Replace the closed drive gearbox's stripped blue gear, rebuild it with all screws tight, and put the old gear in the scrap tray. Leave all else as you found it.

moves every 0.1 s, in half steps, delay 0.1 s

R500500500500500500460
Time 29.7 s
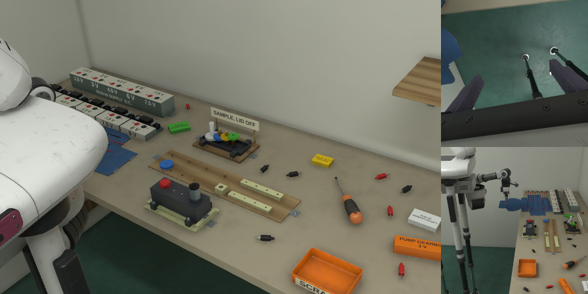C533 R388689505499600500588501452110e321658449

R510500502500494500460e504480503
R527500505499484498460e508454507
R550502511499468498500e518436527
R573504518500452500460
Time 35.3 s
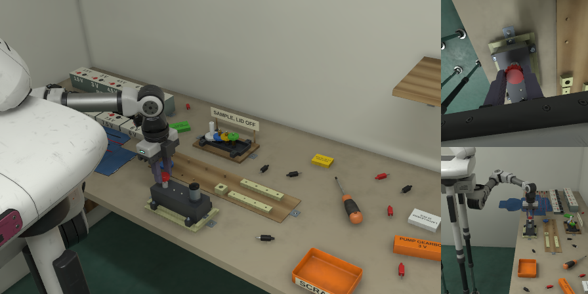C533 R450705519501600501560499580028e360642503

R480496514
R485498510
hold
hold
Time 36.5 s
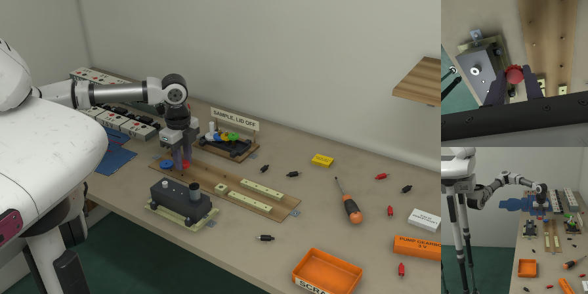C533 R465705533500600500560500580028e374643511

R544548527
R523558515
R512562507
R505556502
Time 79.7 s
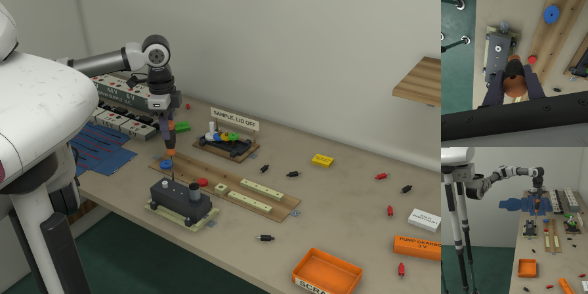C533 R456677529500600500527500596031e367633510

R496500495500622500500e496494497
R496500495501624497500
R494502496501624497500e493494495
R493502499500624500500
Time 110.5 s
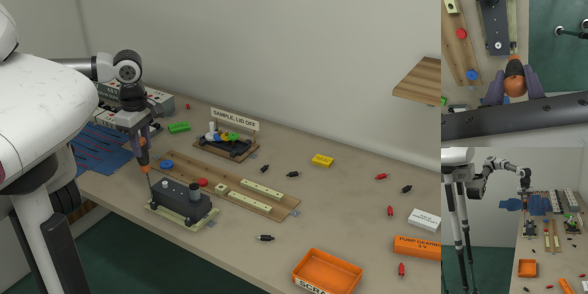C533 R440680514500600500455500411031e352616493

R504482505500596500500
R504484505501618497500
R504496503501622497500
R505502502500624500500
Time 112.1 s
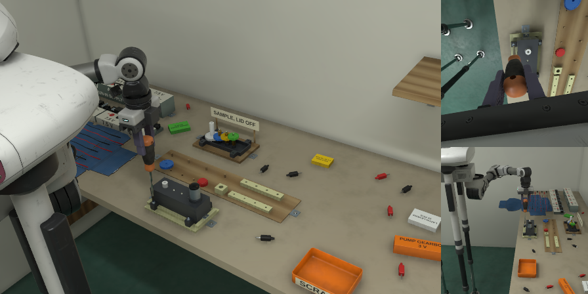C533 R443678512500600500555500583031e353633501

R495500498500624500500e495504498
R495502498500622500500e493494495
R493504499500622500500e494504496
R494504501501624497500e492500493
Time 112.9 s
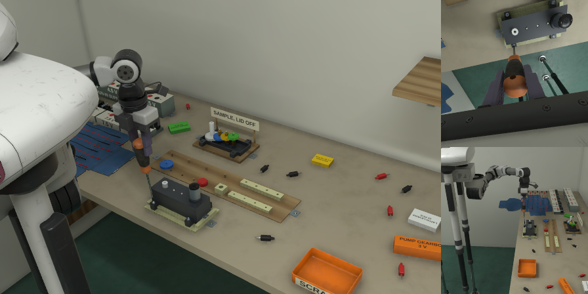C533 R440679512500600500580500440031e351634499

R504508498500416500500
R506506499500394500500
R506506499498382501500
R507506501498376501500
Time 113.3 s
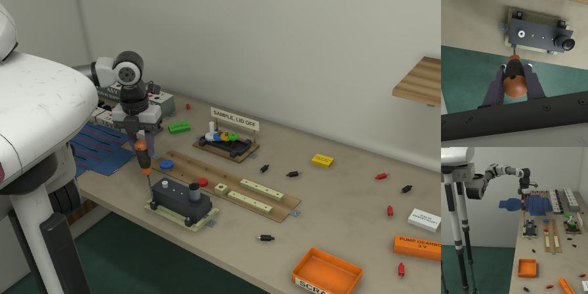C533 R441680511500600500599500487031e352630498

R505506502500374500500e506474495
R506506504498374501500
R505506506498376501500
R504506505498376501500
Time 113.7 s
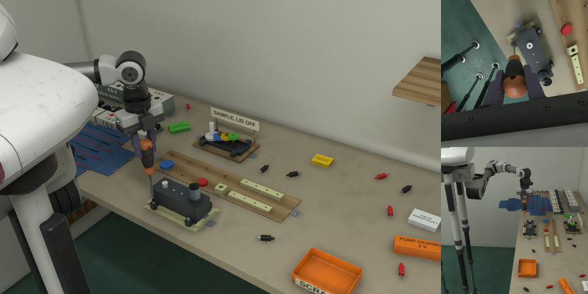C533 R443680512500600500572500569031e353622497

R503506505500374500500e503488496
R501506506500374500500e502498499
R499506507498376501500e497510504
R498506505500376500500
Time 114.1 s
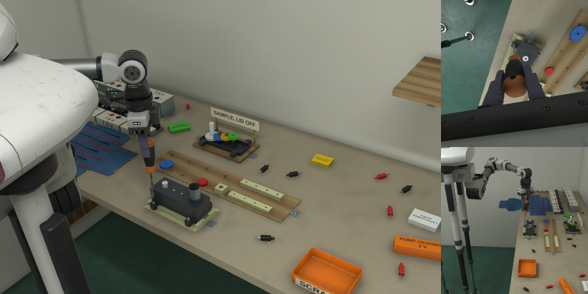C533 R443680513500600500491500600031e354617496

R495506504500374500500e495506498
R495506504500374500500e494504496
R495506504498376501500e494512501
R495506503500376500500e496500495
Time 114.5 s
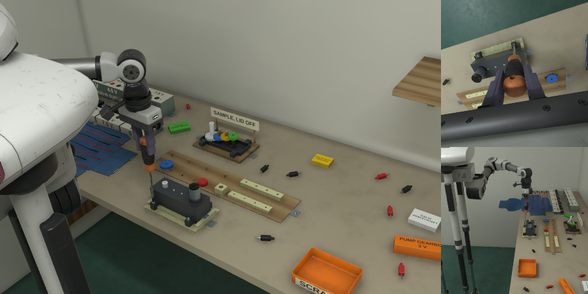C533 R442680514500600500416500555031e353617495

R494506501500374500500e492510497
R495506498500374500500e493500495
R495506498500374500500e494494492
R496504495500376500500e494506496
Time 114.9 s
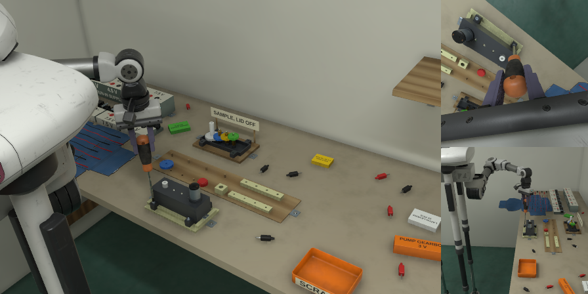C533 R441680514500600500405500469031e352618495

R496504495500384500500e494506496
R498504496500424500500
hold
R500504500500494500500
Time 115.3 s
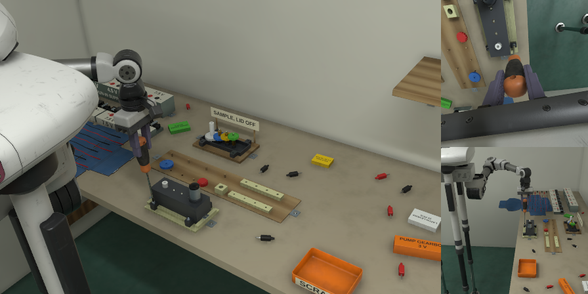C533 R440680514500600500454500411031e351617493

hold
R501502502500508500500
R504492503500550500500
R504482505500594500500
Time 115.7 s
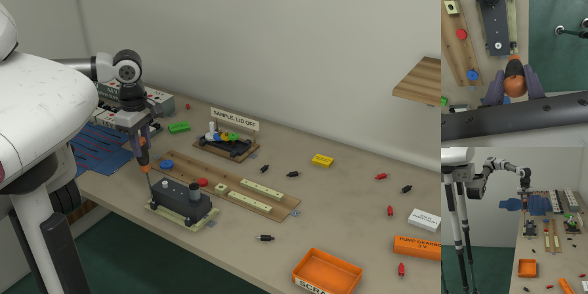C533 R440680514500600500449500414031e352618494

R504486505502618499500
R504496503502622499500e502554521
R505502502500624500500
R507502501500624500500
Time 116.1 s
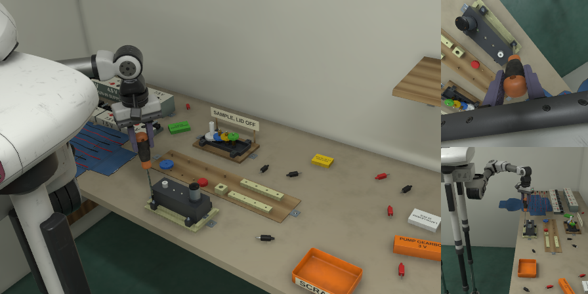C533 R441677514500600501405500470031e352625497

R506500499499622498500
R505500497499622498500e505528511
R505500496501622497500e504506503
R505500496502624499500
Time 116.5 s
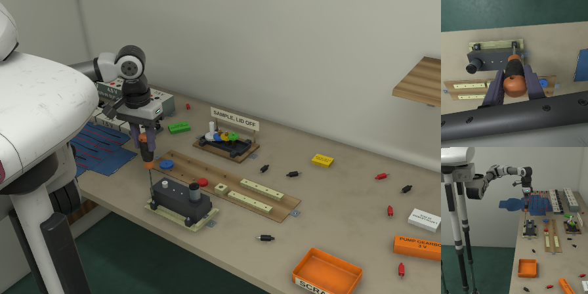C533 R442678514500600500423500564031e353633501

R504500494502624499500e503496501
R502500495500624500500e500494500
R499498494500622500500e499492498
R499500494499622498500e499498498
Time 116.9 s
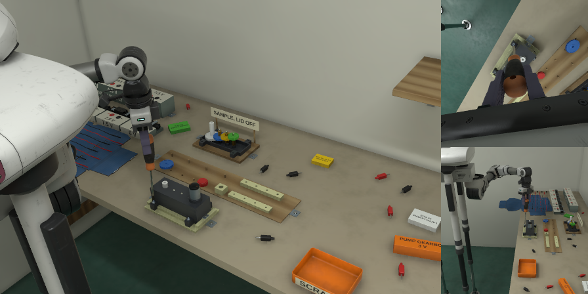C533 R443678513500600500492500600031e354633501

R497500495499624498500
R496500493500624500500e495502498
R496500495502624499500e496496495
R494500496502624499500e495492494
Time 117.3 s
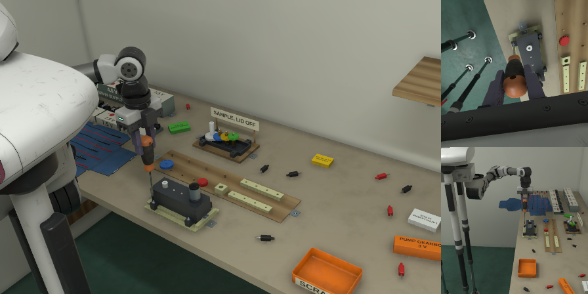C533 R443678512500600499573500569031e353634501

R495500498500624500500e494500496
R493502499500622500500e496504497
R494504501500622500500e491502495
R495504503499614498500e492510497
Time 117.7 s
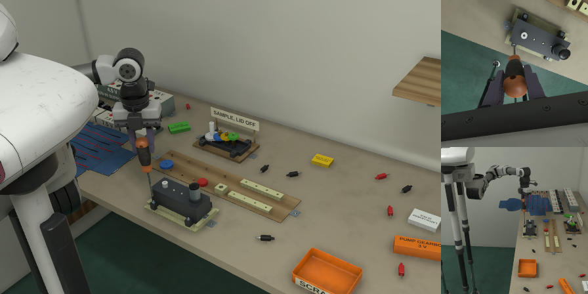C533 R441678511500600500599500486031e352634500

R496508502500564500500
R500510500500506500500
R504508498500452500500
R505506497501416502500
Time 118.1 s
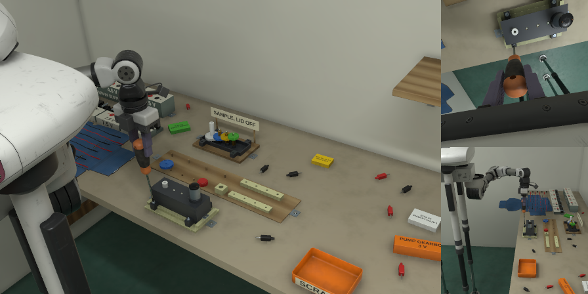C533 R441680512500600500584500446031e352634499

R506506499501394502500
R507506501498382501500
R505506502498376501500
R505506502500376500500e504472494
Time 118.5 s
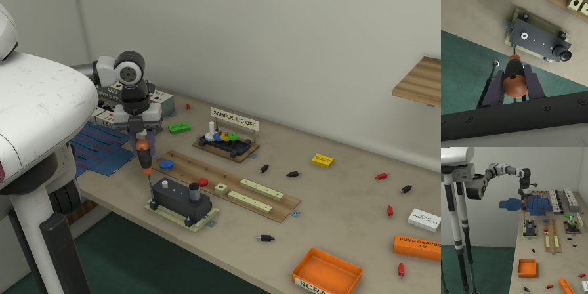C533 R442680512500600500598500521031e352626498

R506506504500376500500
R504506505498376501500
R503506505498374501500
R503506505500374500500e503488496
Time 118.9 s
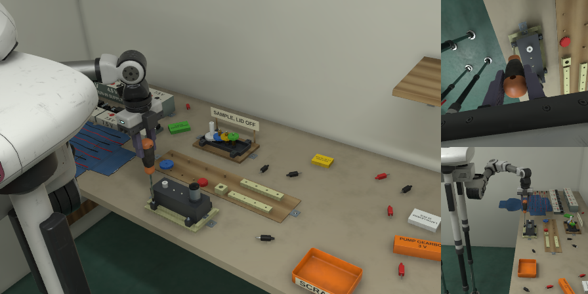C533 R443680512500600500545500589031e354618496

R501506506498376501500e502496499
R499506507498376501500e500502500
R498506505500376500500e496500497
R495506504500376500500e496510500
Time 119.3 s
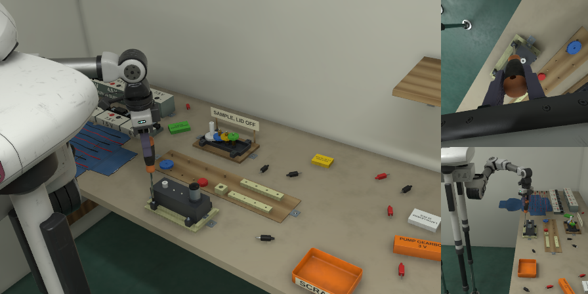C533 R443680514500600500469500595031e354617496

R495506504498374501500e495504498
R495506503498374501500e495506498
R494506501500376500500e496502495
R494506501500376500500e494494492
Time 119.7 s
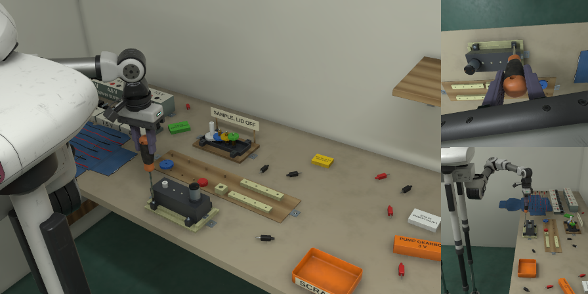C533 R442680515500600500406500535031e353618495

R493506499498376501500e493502495
R495506498498376501500e493500495
R496506495500374500500e494506496
R496504495500382500500e496510500
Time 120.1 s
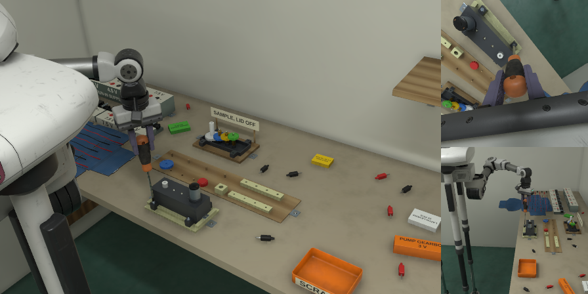C533 R441680514500600500414500449031e352617494

R498504496500426500500
R500504500500470500500
R500504500500494500500
hold
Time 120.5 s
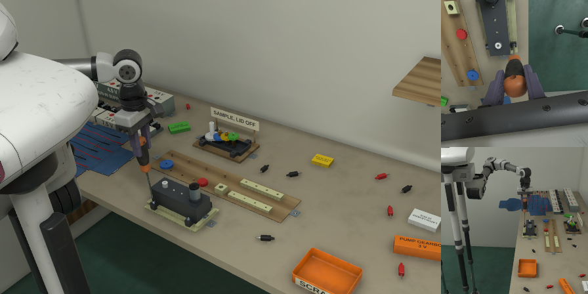C533 R440680514500600500454500411031e351617494

R500502500500508500500
R501492502500550500500
R504482505500596500500
R504486505501618497500e500548518
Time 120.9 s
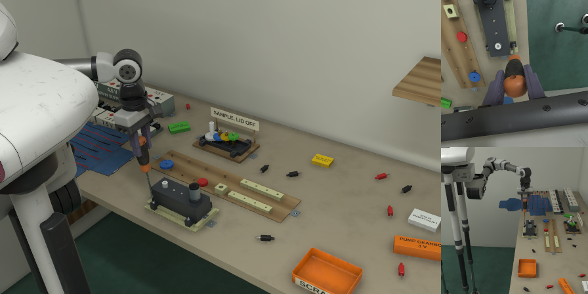C533 R440679514500600500442500418031e351619494

R506496504501622497500e502556521
R505502502500624500500
R507502501500624500500
R506500499502622499500
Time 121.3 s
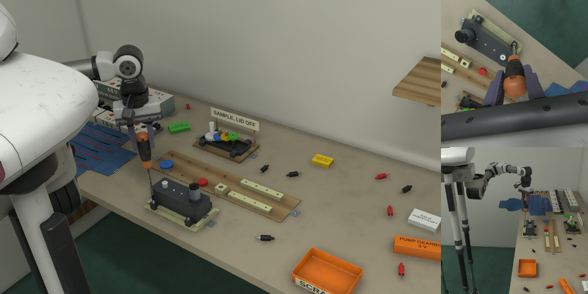C533 R441678515500600500400500503031e353631499

R505500497501622497500e504508505
R505500496500624500500
R505498496500624500500e505508506
R504500494499622498500e500498500
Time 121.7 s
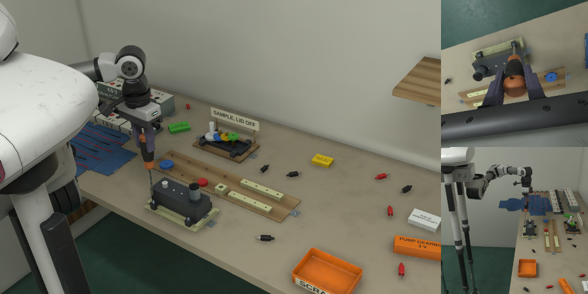C533 R443677514500600500431500573031e354633501

R502500495501622497500
R499500494502624499500e499496498
R499500494500624500500e500498500
R499500494500624500500e499494498
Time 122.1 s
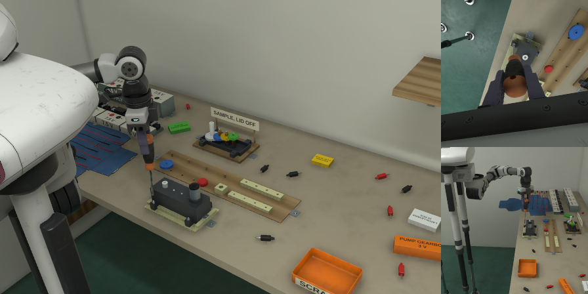C533 R443678513500600500514500599031e354633501

R496500493499624498500e496498495
R494498496500622500500e495506498
R494498496502622499500e493498495
R495502498502624499500e494504496
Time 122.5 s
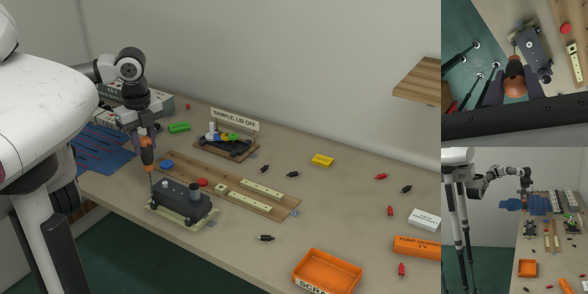C533 R442677512500600500591500541031e353633500

R493504499500624500500e492492493
R494504501500624500500e494504496
R495504503500614500500
R496508502500564500500
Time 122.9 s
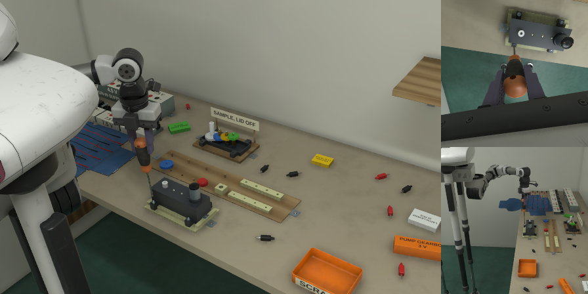C533 R441678512500600500593500464031e352633499

R501510502500504500500
R504508498500452500500
R504506498501416502500
R506506499501394502500
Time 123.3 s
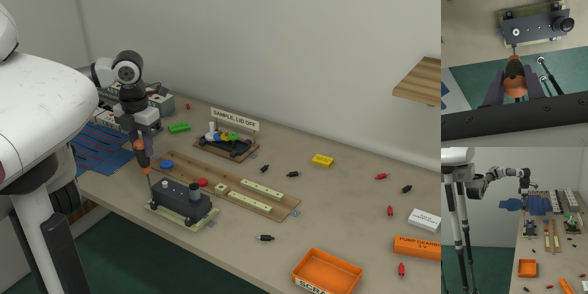C533 R441680512500600500588500452031e352635500

R506506499500382500500
R507506501500376500500
R506506504498376501500
R504506505498376501500e506472495
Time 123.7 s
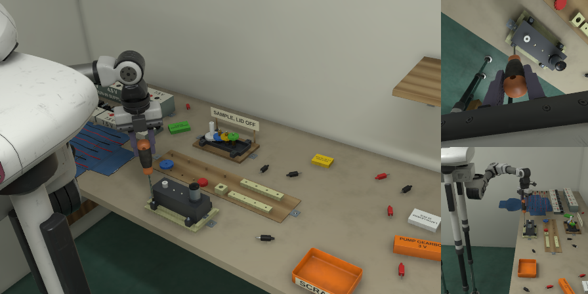C533 R442680511500600500595500531031e352627498

R504506505500374500500
R504506505500374500500
R503506505498376501500e505468491
R501506506498376501500e501492497
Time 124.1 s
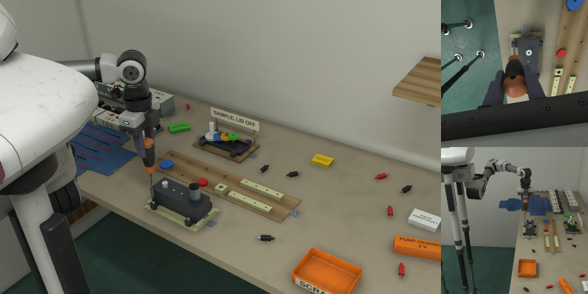C533 R443679512500600500534500594031e354619496

R499506507500376500500e499500498
R498506505500376500500e496508500
R496506506500374500500
R495506504500374500500e495504498
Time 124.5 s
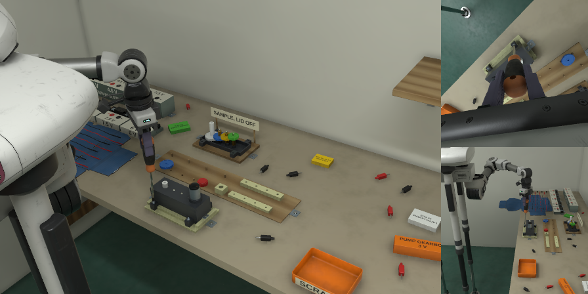C533 R443679514500600500449500586031e354618496

R495506503500374500500e494502496
R495506503500376500500e493512499
R494506501500376500500e493500495
R493506499500376500500e492508497
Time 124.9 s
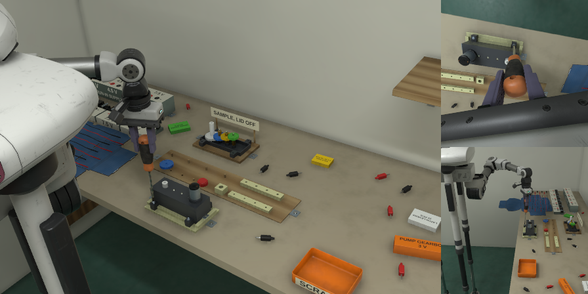C533 R442679514500600500401500513031e353617495

R495506498500374500500e493500495
R496506497498374501500e494492492
R496504495500384500500
R498504496500426500500
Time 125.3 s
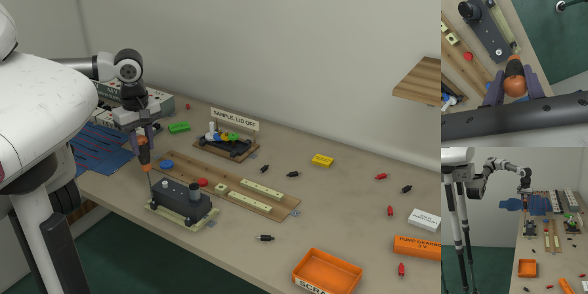C533 R440679514500600500428500431031e352617494

R499504498500470500500
hold
hold
R503492501500550500500
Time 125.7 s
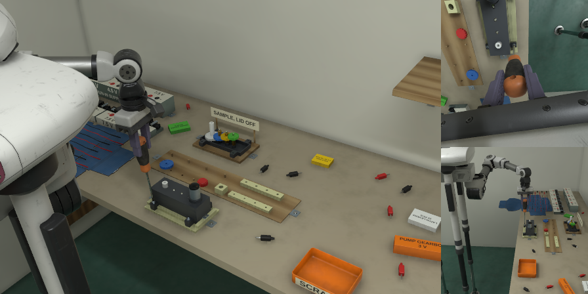C533 R440679514500600500455500411031e352613492

R504482505500600500500e496542520
R505486506500622500500
R504498505501622497500
R505502502501622497500
